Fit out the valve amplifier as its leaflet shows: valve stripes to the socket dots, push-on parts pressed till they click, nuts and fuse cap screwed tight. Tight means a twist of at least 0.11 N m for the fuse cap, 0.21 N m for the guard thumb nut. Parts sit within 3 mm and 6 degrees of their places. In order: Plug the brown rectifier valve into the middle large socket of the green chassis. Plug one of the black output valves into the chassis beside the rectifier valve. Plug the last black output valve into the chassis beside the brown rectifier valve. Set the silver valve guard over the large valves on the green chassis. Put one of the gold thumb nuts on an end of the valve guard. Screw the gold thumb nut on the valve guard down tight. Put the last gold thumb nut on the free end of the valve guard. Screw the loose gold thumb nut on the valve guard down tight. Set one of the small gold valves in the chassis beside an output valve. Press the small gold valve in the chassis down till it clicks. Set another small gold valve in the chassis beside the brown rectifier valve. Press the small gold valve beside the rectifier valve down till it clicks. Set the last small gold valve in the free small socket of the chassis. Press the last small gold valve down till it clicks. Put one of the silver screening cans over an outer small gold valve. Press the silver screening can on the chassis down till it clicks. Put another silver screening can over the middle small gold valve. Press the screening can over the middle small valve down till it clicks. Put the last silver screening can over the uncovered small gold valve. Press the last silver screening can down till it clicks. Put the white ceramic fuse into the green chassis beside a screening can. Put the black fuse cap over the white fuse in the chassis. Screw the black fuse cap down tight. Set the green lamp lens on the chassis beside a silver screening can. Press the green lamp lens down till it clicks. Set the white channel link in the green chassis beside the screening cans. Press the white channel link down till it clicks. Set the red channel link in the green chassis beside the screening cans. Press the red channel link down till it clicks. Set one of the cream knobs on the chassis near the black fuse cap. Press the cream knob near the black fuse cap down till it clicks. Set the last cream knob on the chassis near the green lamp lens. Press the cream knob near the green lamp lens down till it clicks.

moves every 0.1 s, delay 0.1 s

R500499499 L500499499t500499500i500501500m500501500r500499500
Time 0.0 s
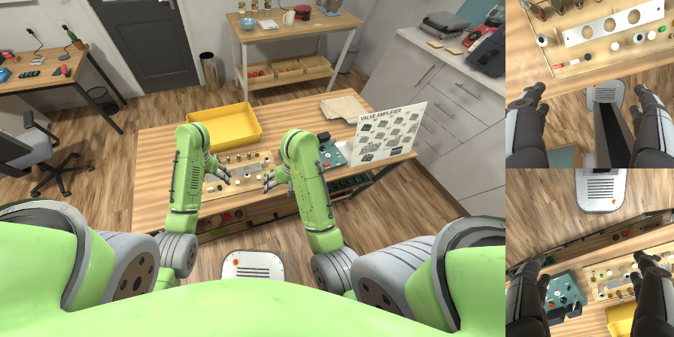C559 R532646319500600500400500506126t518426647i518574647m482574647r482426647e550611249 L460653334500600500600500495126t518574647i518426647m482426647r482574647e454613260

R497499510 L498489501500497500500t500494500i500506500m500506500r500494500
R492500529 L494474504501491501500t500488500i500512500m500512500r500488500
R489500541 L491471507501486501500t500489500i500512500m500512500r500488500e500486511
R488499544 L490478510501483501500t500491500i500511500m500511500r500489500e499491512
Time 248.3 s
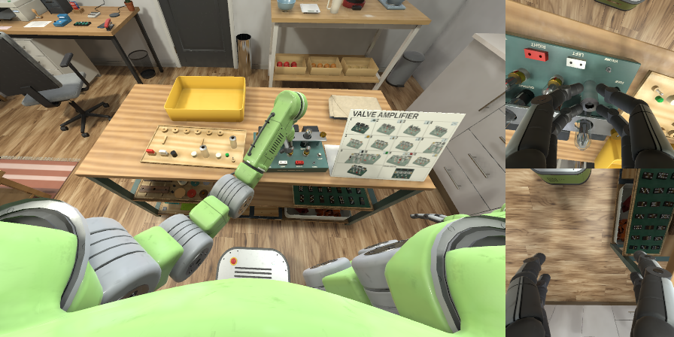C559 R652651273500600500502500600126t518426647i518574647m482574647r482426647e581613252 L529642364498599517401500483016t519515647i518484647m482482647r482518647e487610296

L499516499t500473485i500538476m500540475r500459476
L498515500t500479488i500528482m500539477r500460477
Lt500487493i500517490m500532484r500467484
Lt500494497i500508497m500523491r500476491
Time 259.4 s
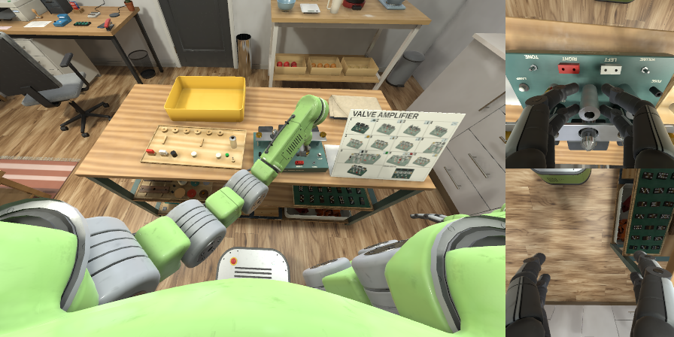C559 R651651272500600500502500600126t518426647i518574647m482574647r482426647e581613252 L546646363499599516400499501035t519526647i518475647m482477646r482523646e497608299

Lm500497500r500502500
Lm500497501r500503501
L499497499m500497501r500504501
L499494499m500497501
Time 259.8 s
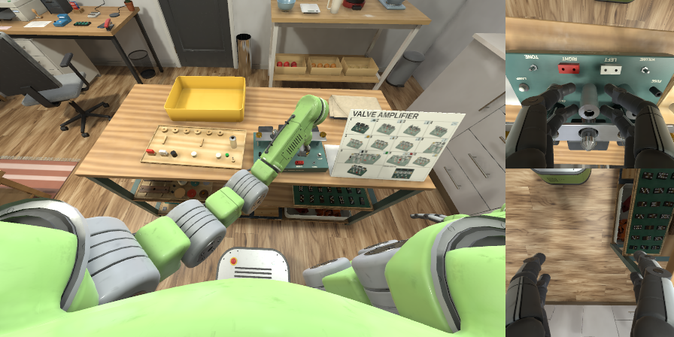C559 R652651272500600500502500600126t518426647i518574647m482574647r482426647e581613252 L546646363499599516400499501041t519528647i518471647m482474646r482525646e497608299

L499490499
L499485499501500499500m500499500
L499485499r500501500
hold
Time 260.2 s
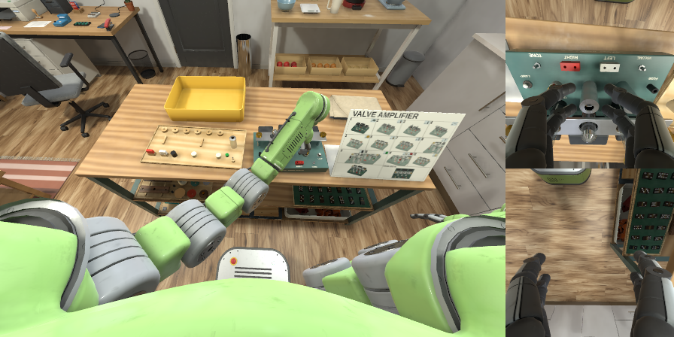C559 R651651272500600500502500600126t518426647i518574647m482574647r482426647e581613252 L546642363500599517400500501041t519528647i518471647m482472647r482528646e497607299

hold
hold
Lt500494500i500506500m500506500r500495500
Lt500488500i500512500m500511500r500489500
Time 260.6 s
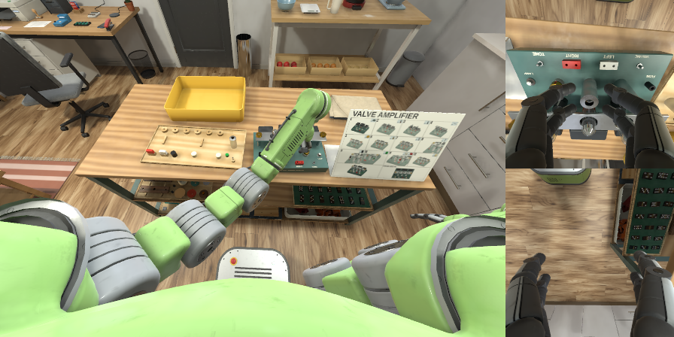C559 R651651272500600500502500600126t518426647i518574647m482574647r482426647e581613252 L546640363500599517400500501041t519528647i518471647m482472647r482528646e497606299

L499501499t500487500i500513500m500512500r500488500
L499504499t500489500i500512500m500512500r500488500
L499507499i500506500m500506500r500495500
L499508499i500505500m500505500r500495500
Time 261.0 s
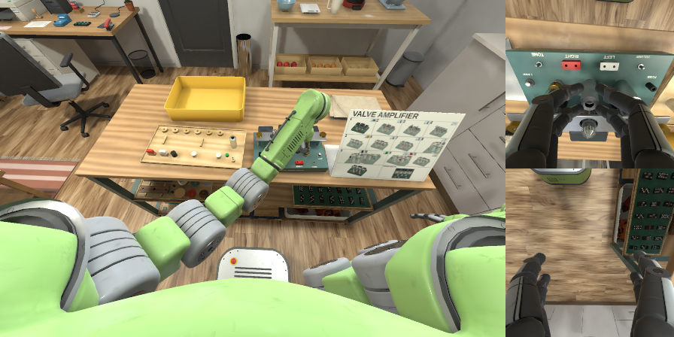C559 R652651272500600500502500600126t518426647i518574647m482574647r482426647e581613252 L546642363500599517400500501014t519514647i518485647m482484647r482517647e497606299

L499512499t500497498i500505497m500506497r500494497
L499516499t500493496i500511495m500512495r500488495
L498516499t499500500i500501500m500505499r500494500
Lt500502502i500497502r500492501
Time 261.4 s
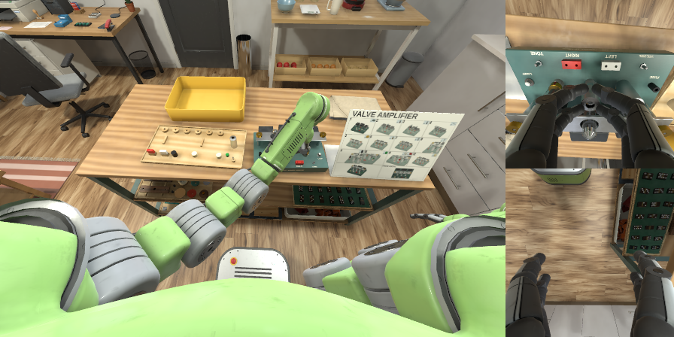C559 R652651273500600500502500600126t518426647i518574647m482574647r482426647e582614254 L547643365501598519400501501000t519508644i518492644m482484646r482518646e498607300

L498515500497500501500t500504502m500505501r500491501
Lm500506501r500490501
Li500499500m500507500r500489500
L498514500t500504500i500496500m500503500r500492500
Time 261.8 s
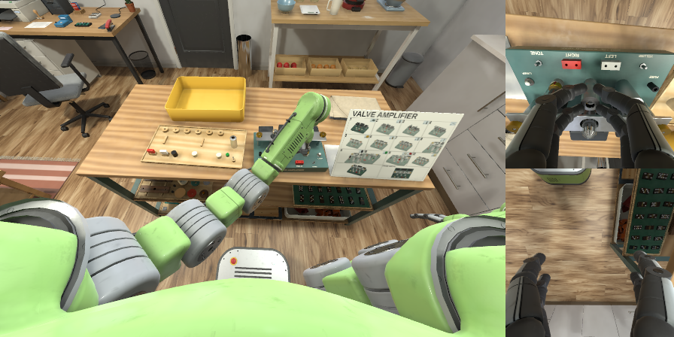C558 R652651273500600500502500600126t518426647i518574647m482574647r482426647e582614254 L547642365500598520400500501008t518512646i518488647m482485647r482517647e498607300

L498506499t500509500i500491500m500497499r500499499
L498497498t500514500i500485500m500489499r500506499
L499488499t500516500i500484500m500483499r500513499
L497478499t500511500r500515499
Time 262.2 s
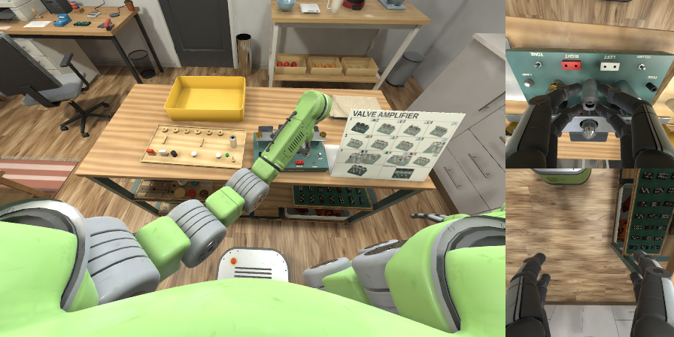C559 R652651272500600500502500600126t518426647i518574647m482574647r482426647e581613252 L547641363500598517400499501029t518523647i518478647m482480647r482519647e497606298

L486469501m500492500r500510500
L474466505500501500500
L462472510
L453481514499502500500
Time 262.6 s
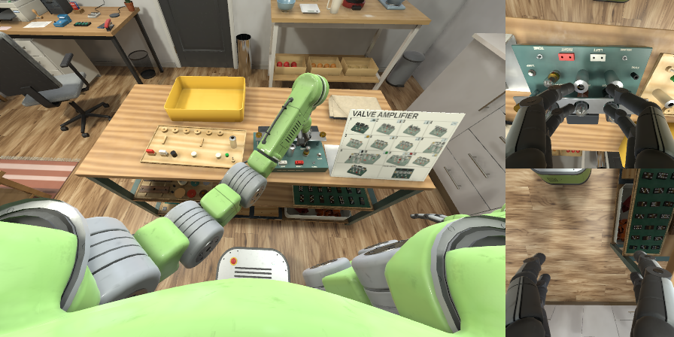C559 R651651273500600500502500600126t518426647i518574647m482574647r482426647e581613253 L540629366500598518400500502046t518531647i518469647m482469647r482531647e496602301

L448488516
L447493515500502501500
L447496514500502501500
L447498514
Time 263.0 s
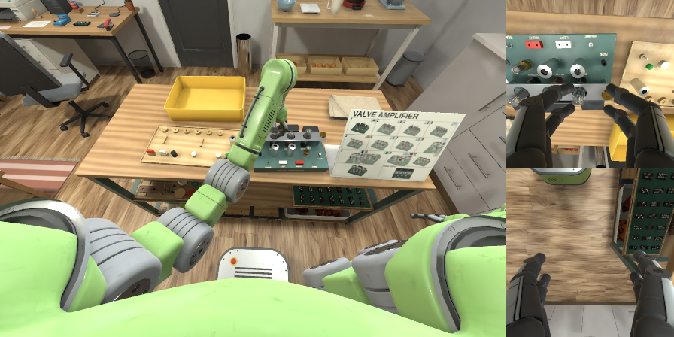C559 R652651272500600500502500600126t518426647i518574647m482574647r482426647e581613252 L518624372501598517400500505046t518531647i518469647m482469647r482531647e485600303

L448503515500501500500
L449509515500502501500
L451516514500502501500
L454522513500502500500
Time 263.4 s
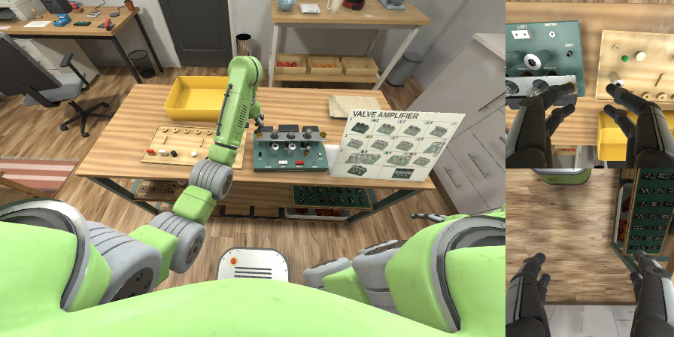C559 R652651272500600500502500600126t518426647i518574647m482574647r482426647e582613252 L496627380501599517400500508046t518531647i518469647m482469647r482531647e474602305

L459529511
L467534508
L478537505
L488535502501501501500
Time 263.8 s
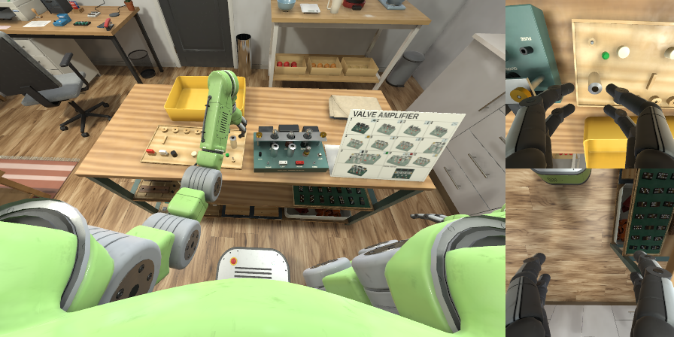C559 R652651272500600500502500600126t518426647i518574647m482574647r482426647e582613252 L481641384502599516400500509046t518531647i518469647m482469647r482531647e465611306

L495521500
L498507499
hold
hold
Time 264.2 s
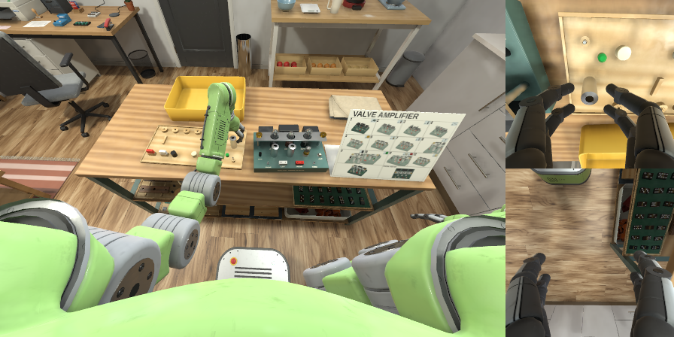C559 R652651272500600500502500600126t518426647i518574647m482574647r482426647e582613252 L479648385501599517401499510046t518531647i518469647m482469647r482531647e463616304

L499506498500499499500
L499512498
L499516498
L499515499
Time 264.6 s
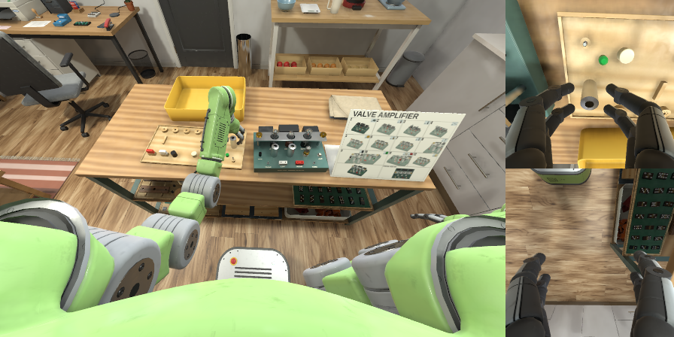C559 R652651272500600500502500600126t518426647i518574647m482574647r482426647e582613252 L479652385502599517400500509046t518531647i518469647m482469647r482531647e463617304

L500512499
L500507499
hold
hold
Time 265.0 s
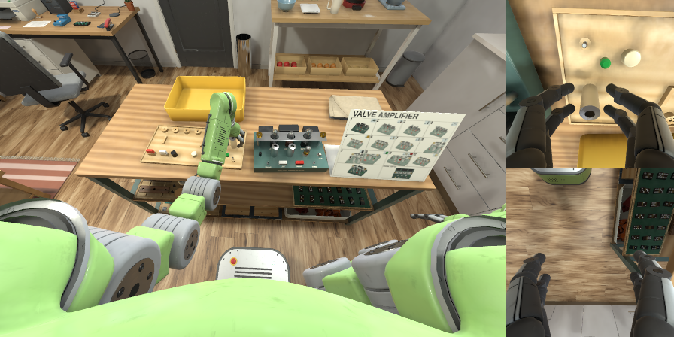C559 R652651272500600500502500600126t518426647i518574647m482574647r482426647e582613252 L479657385502599517400500509046t518531647i518469647m482469647r482531647e463619302

hold
Lt500495500i500505500m500505500r500495500
hold
Lt500495500i500505500m500505500r500495500
Lt500495500i500505500m500505500r500495500
Lt500499500i500502500m500502500r500498500
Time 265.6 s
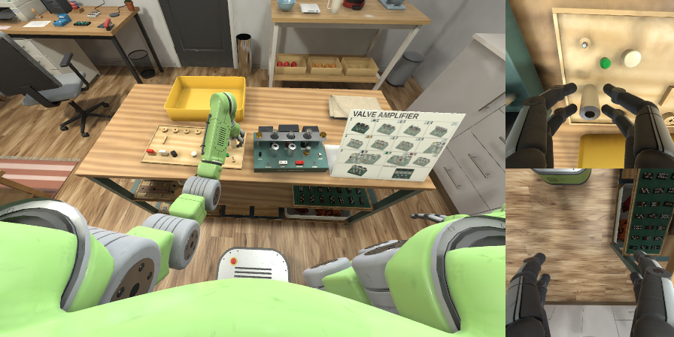C559 R652651272500600500502500600126t518426647i518574647m482574647r482426647e582613252 L479657385502599517400500509037t518527647i518473647m482473647r482527647e463620302

Lt500492498i500512497m500513497r500487497
Lt500498500i500502500m500502500r500498500
Lt500494499i500508498m500509498r500491498
Lt500502501i500497501m500501500r500499500
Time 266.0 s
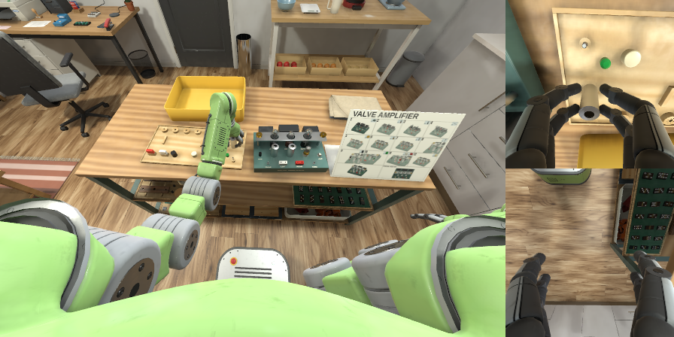C559 R652651272500600500502500600126t518426647i518574647m482574647r482426647e582613252 L479657385502599517400500509023t518520646i518481645m482477646r482523646e463620302

hold
L499497499
L499492499i500498501m500502500
L499484499
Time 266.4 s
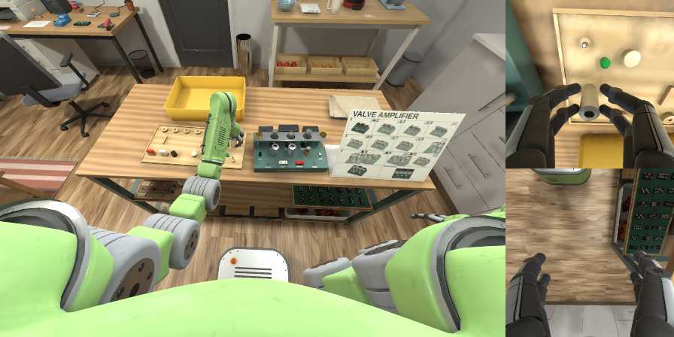C559 R652651272500600500502500600126t518426647i518574647m482574647r482426647e582613252 L479656385502599517400500509027t518522646i518479646m482476647r482523647e463619302

L499475499
L499476499m500503499r500498499
L499487499r500497499
Lm500504499
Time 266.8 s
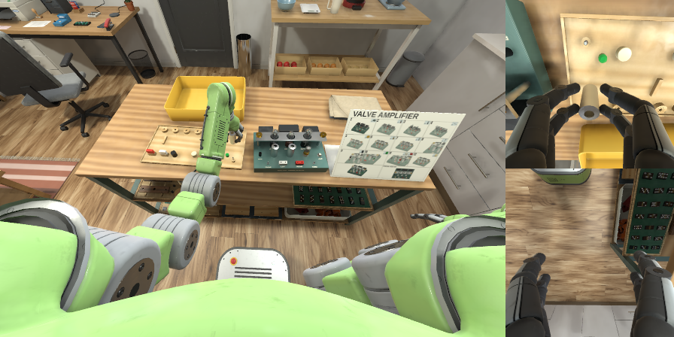C559 R652651272500600500502500600126t518426647i518574647m482574647r482426647e582613252 L479647385502598517400500509028t518522647i518478647m482477647r482523647e463616304

hold
hold
L501482499m500504499
L504464498r500496500
